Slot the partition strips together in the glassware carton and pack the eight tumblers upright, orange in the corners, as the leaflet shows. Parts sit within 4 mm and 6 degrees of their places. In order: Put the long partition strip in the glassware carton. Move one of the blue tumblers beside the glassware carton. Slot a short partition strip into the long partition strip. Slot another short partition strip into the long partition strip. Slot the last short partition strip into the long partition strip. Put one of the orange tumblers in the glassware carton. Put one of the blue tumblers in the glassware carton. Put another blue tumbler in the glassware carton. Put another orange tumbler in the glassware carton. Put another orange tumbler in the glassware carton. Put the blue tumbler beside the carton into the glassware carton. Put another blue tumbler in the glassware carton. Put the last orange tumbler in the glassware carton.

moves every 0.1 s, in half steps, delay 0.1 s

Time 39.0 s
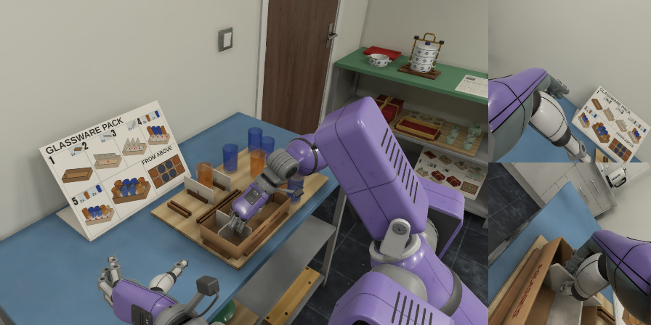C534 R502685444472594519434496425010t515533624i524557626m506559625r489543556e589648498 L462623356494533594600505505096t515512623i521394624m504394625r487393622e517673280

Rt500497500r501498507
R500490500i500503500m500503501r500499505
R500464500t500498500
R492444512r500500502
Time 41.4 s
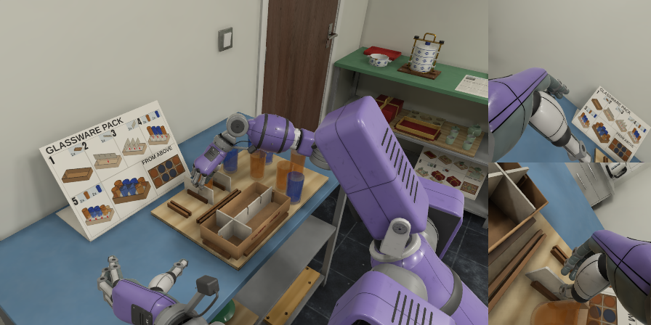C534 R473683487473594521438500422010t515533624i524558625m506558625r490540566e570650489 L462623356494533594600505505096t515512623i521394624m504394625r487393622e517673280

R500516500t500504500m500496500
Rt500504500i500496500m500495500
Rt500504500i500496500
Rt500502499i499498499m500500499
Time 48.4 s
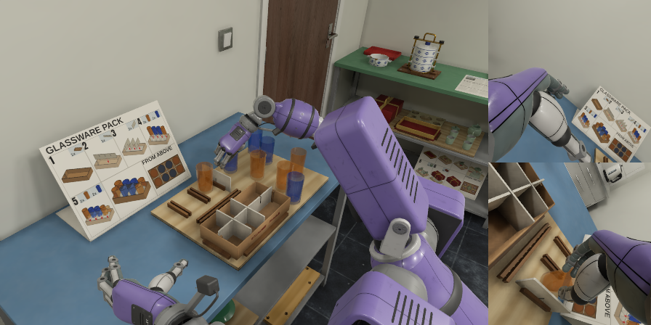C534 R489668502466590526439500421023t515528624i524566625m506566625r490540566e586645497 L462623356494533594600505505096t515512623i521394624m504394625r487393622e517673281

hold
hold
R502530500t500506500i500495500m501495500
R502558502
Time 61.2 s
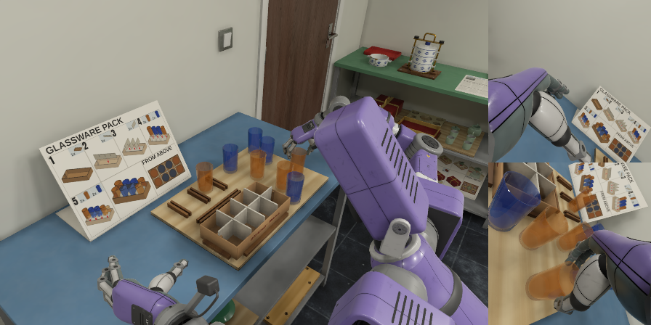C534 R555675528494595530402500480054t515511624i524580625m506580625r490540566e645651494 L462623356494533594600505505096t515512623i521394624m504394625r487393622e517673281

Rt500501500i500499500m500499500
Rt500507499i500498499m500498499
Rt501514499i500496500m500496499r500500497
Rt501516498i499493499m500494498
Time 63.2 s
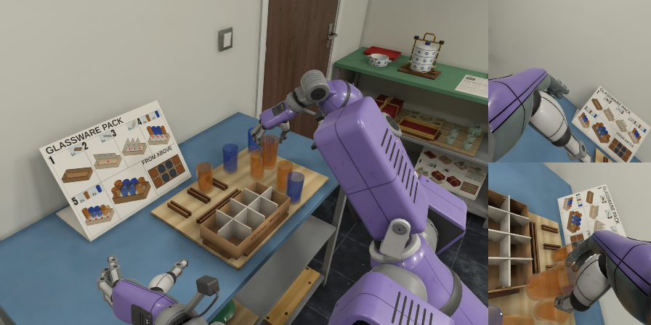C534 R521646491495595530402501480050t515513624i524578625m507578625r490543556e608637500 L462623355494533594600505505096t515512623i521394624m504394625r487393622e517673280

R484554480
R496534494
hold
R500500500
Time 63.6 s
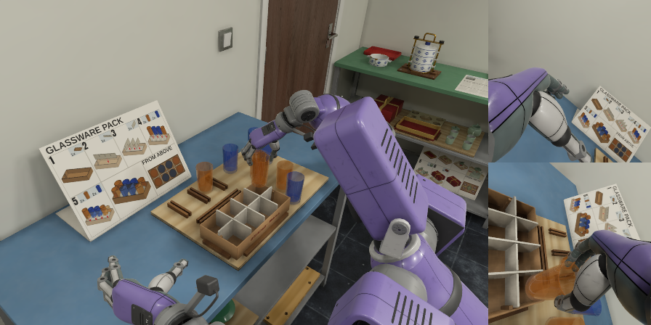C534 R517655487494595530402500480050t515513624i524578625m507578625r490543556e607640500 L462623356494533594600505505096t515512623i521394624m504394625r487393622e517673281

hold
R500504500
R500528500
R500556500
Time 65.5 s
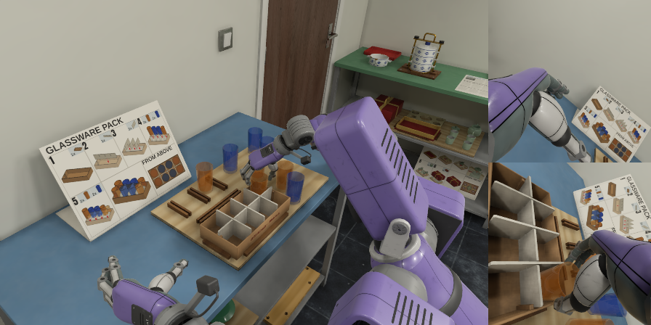C534 R517674487494595530402500480060t515508624i524583625m507583626r490543557e612647501 L462623356494533594600505505096t515512623i521394624m504394625r487393622e517673281

Rt500496500r500497507
R500482500500502500500r500499505e498488500
R500458502r500499504e492478498
R500454530502506500500e494484498
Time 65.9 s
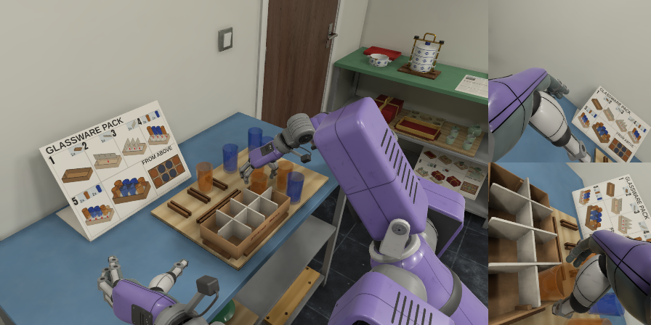C534 R517670487494595530402500481069t515504624i524588625m507589625r490540564e611645501 L462623356494533594600505505096t515512623i521394624m504394625r487393622e517673280

R500466572504510500500t500501500r500500502e504492498
R500482600502510500500e508500500
R500490610502510500500e504500498
R498494608504512500500
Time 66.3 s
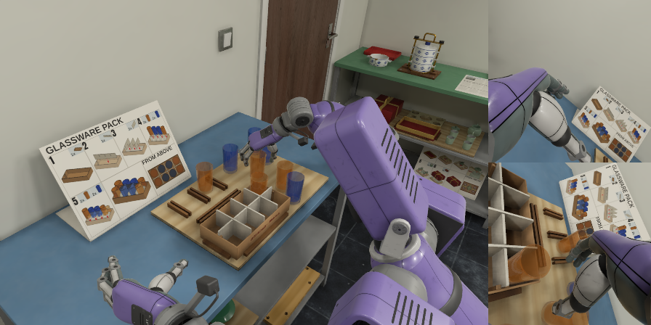C534 R518665506497595531401501488069t515505624i524588625m507589625r490540566e612644501 L462623356494533594600505505096t515512623i521394624m504394625r487393622e517673281

R498494606506512502500
R498498606504510502500
R500498610504510500500
R500498610504512500500
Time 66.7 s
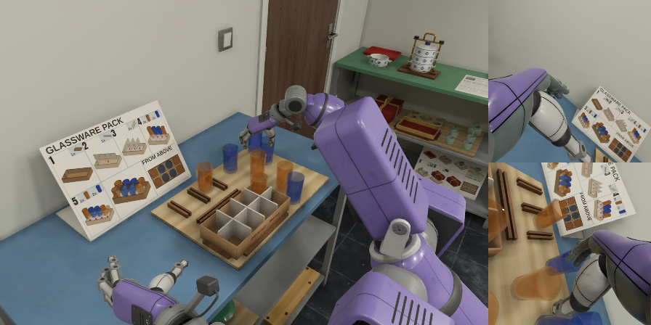C534 R517664526499594533400500495069t515505624i524588625m507589625r490540566e610645501 L462623356494533594600505505096t515512623i521394624m504394625r487393622e517673281

R498500608506512500500e466490498
R498502608506510500500e458486496
R498502608506510502500
R498508594504510502500
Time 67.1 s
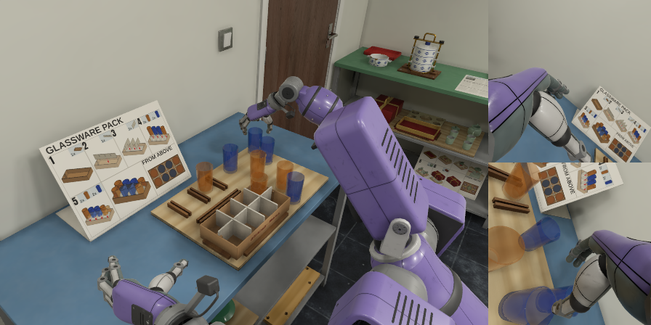C534 R518664553502593536400500504069t515505624i524588625m507589625r490540566e599642500 L462623356494533594600505505096t515512623i521394624m504394625r487393622e517673281

R498512572504508500500
R498510542
hold
R500502502502502500500
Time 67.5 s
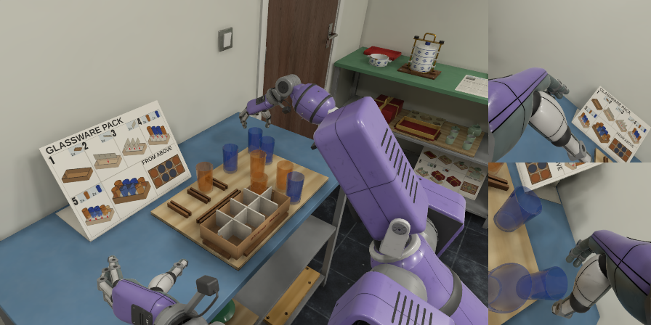C534 R518666563503593537400500507069t515505624i524588625m507589625r490540566e591641498 L462623356494533594600505505096t515512623i521394624m504394625r487393622e517673281

hold
hold
R498524502t500502500i500498500m500499500
R498546504t500506500i500494500m500495500
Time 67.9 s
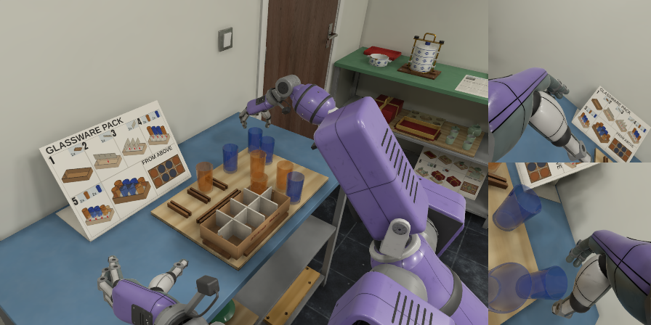C534 R518668563503593537400500508068t515505624i524588625m507589625r490540566e591643498 L462623355494533594600505505096t515512623i521394624m504394625r487393622e517673281

R498546504
R498532500t500505500i500495500m500495500
R498516500t500505500i500495500m500495500
Ri500495500m500495500
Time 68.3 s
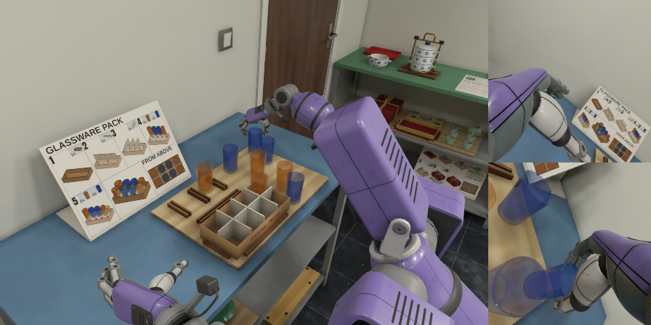C534 R517675564503593537400500508056t515511624i524581625m507583626r490540566e593646499 L462623356494533594600505505096t515512623i521394624m504394625r487393622e517673281

R500500500t500504500i500495500m500495500
Rt500499500i499500500m500495500
Rm500498500
Rt500506500i499497500m500498499r500500499
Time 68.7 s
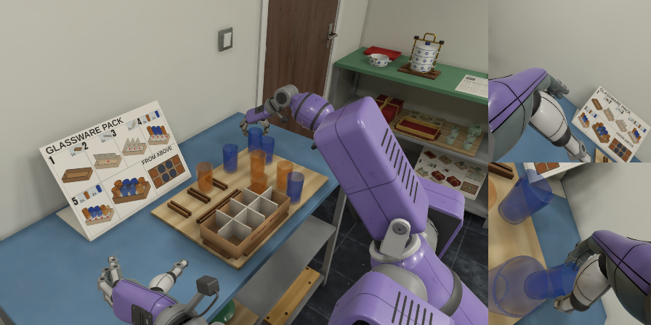C534 R517675564503593537400500508053t515511624i523579625m507579626r490540566e593647499 L462623356494533594600505505096t515512623i521394624m504394625r487393622e517673281

Rt501513499i500494500m500496499r500500497
Rt501517498i500492499m500494498
R500496500t501515498m499493498r500500497
R500476500500498500500t500515498i499491499m499492498r500500497
R498448498500496500500
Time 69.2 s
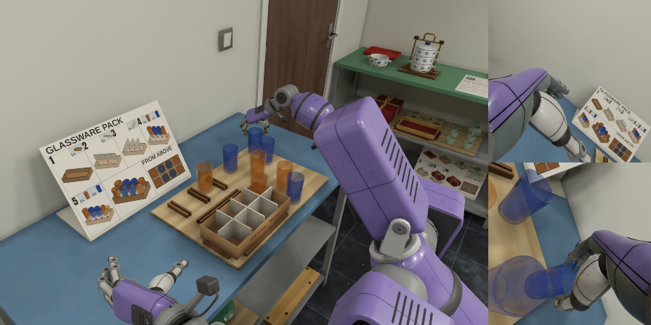C534 R517674564503593537400500508050t515513624i524578625m506578625r490540562e592646499 L462623356494533594600505505096t515512623i521394624m504394625r487393622e517673281

R498416492500496500500r500500497
R498396484500494500500
R496390472500492500500r500501497
R494402456500494500500
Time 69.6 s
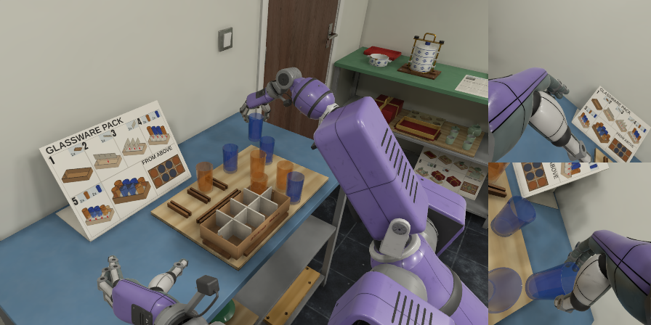C534 R517654561501593537400500503050t515513624i524578625m506578625r490541559e586635495 L462623356494533594600505505096t515512623i521394624m504394625r487393622e517673281

R492424432500494500500e532472500
R492452412500494500500m500492499r500501498
R492472398500494498500
R490478390500494500500
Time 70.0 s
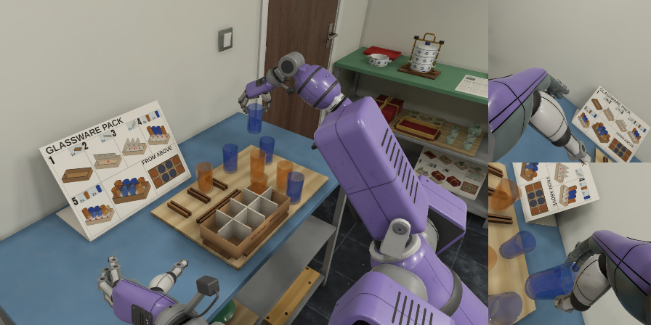C534 R515641543500592538400500499050t515513624i524578625m506578626r490542556e594632496 L462623356494533594600505505096t515512623i521394624m504394625r487393622e517673281

R488482388498492500500
R488482390498492500500e518490500
R488482390498494500500e508486498
R488480386498494500500e498488496
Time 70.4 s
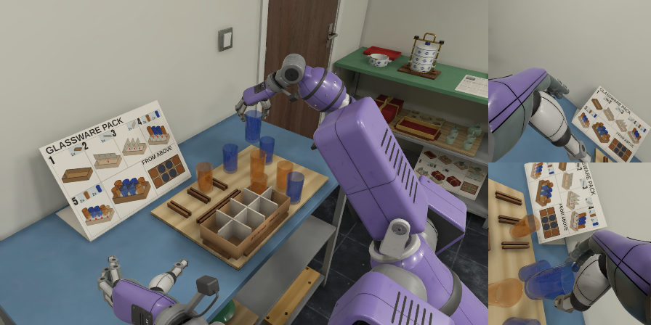C534 R512637519498592538400500494050t515513624i524578625m506578626r490542556e599631497 L462623356494533594600505505096t515512623i521394624m504394625r487393622e517673281

R488480388498492500500e490486494
R488482390498492498500e482482490
R488480390498494500500e478480488
R488484392498494500500e474478486
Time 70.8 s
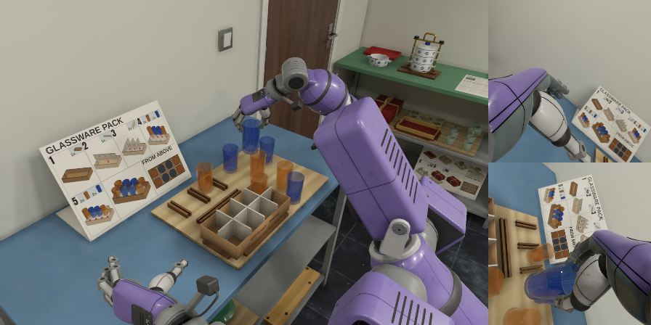C534 R509633495496593538401500489050t515513624i524578625m506578626r490542556e595627495 L462623356494533594600505505096t515512623i521394624m504394625r487393622e517673280

R488506398500492500500
R490536410500492500500
R494568436498494500500
R496592464498494500500
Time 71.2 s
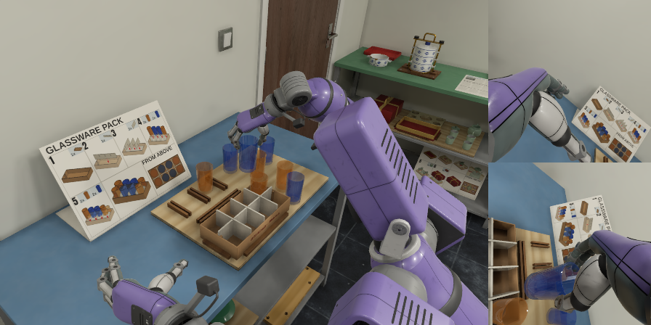C534 R507640476494592538401500483050t515513624i524578625m506578626r490542556e592628495 L462623355494533594600505505096t515512623i521394624m504394625r487393622e517673281

R498592484498494500500e516536516
R500568494498496500500e512526510
R502538496e506518506
R500514498500498500500e502506502
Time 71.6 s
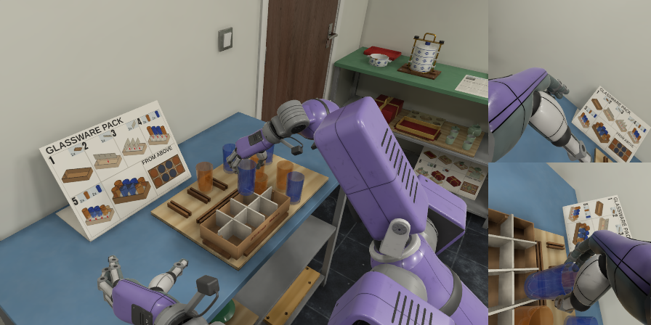C534 R507655473493593537402500481050t515513624i524578625m506578626r490542556e594634497 L462623356494533594600505505096t515512623i521394624m504394625r487393622e517673281

R500500500
hold
hold
hold
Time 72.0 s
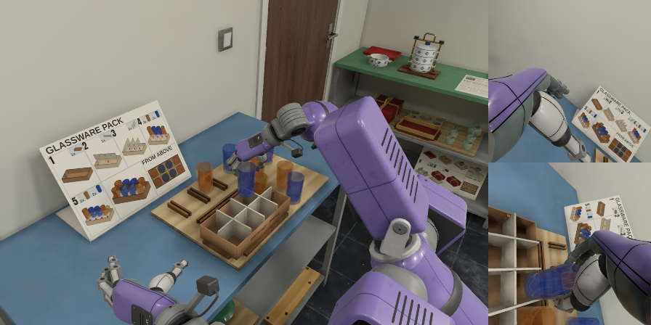C534 R507656473492593537402500480050t515513624i524578625m506578626r490542556e595635497 L462623356494533594600505505096t515512623i521394624m504394625r487393622e517673281

R500528500
R500558500
R500574500
R500572500
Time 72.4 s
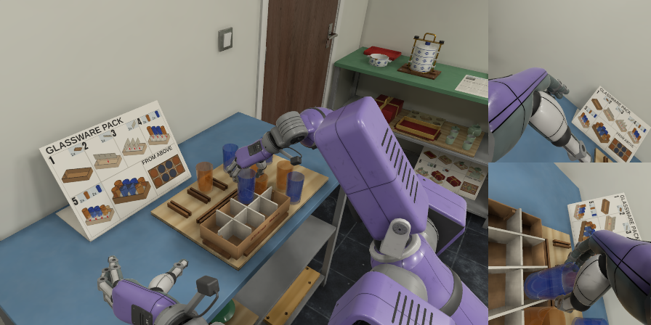C534 R507666473492593537402500480050t515513624i524578625m506578626r490542556e596640499 L462623356494533594600505505096t515512623i521394624m504394625r487393622e517673281

R500554500
R500534500
R500514498
hold
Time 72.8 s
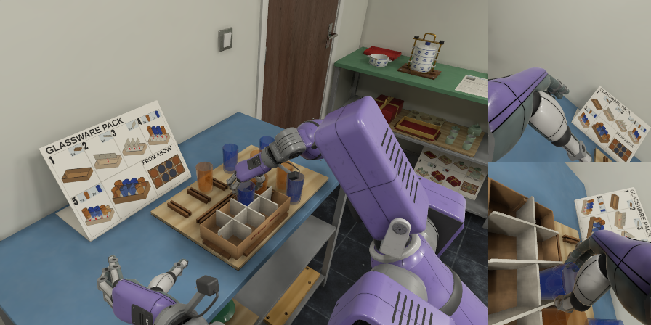C534 R507674473492593537402500480050t515513624i524578625m506578626r490542556e597643499 L462623356494533594600505505096t515512623i521394624m504394625r487393622e517673281

R500500500
hold
Rt502516498i499492499m501493498r500501500
hold
Rt501508499i499496499m500496499
R500498500t499500500i500499500m499500500r500499500
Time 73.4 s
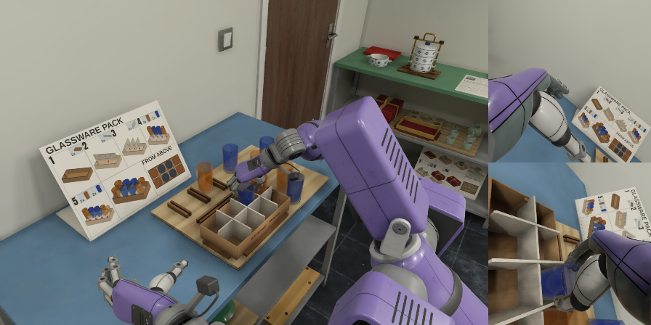C534 R507674473492593537402500480051t515512624i523578625m507578625r490543556e597644499 L462623356494533594600505505096t515512623i521394624m504394625r487393622e517673281

Rt500499500i500501500m499501500
Rt500499500i500502500m500502500
Rt500499500i500502500m500502500
Rt500498500i500503500m500503500
Rt500492500i500509500m500509500r500499504
Rt500493500r500499505
Rt500496500r500499507
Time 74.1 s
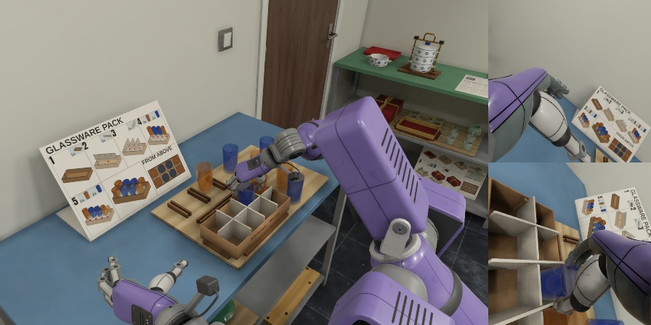C534 R507674473492593537402500480060t515508624i524583626m506583626r490542557e597644499 L462623356494533594600505505096t515512623i521394624m504394625r487393622e517673281

Rr500499506
R500486500t500501500
R500462500r500500503e496478496 Le500502500
R496446516e498470494
